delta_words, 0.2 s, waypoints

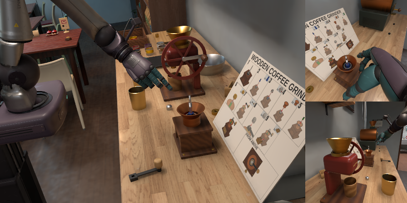R -22 413 912, 55 81 21, 36 0 -93, 79, tips 15 -12 123, 18 105 124, 4 58 107, -10 40 66, -22 39 60. Base. Camera 1555, -6 47 88, 99 12 0

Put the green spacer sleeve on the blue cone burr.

R right 0 close 9t500500500i498501500m502485471r500500500l500500499 B500500500
